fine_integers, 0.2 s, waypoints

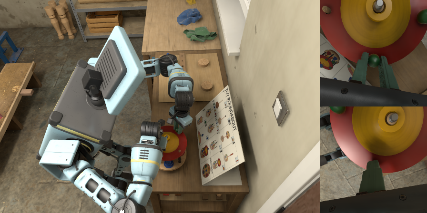R 389 -101 180, 0 10 -99, 100 -9 -1, 0. L 478 27 175, -12 -12 -99, -72 70 0, 21. Base. Camera 550 -625 1190, -14 61 -78, 99 14 -6
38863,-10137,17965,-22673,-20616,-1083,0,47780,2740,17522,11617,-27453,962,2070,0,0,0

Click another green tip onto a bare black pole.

38962,-10174,16865,-22579,-20610,-1046,0,47916,2785,16122,11573,-27342,1001,0,7,-31,1
